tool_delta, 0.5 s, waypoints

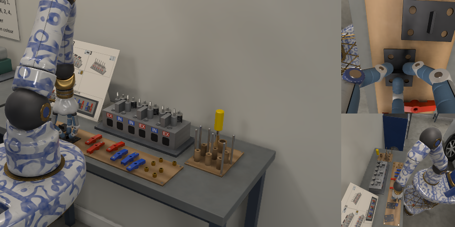R -350 713 1315, -1 100 0, 87 1 49, 18, tips 0 -17 146, 15 8 147, -15 8 147. Base. Camera 737, 2 43 90, 100 -4 0

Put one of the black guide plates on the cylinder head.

R500500500500500499485t500508500i493496500m507496500 B500500500
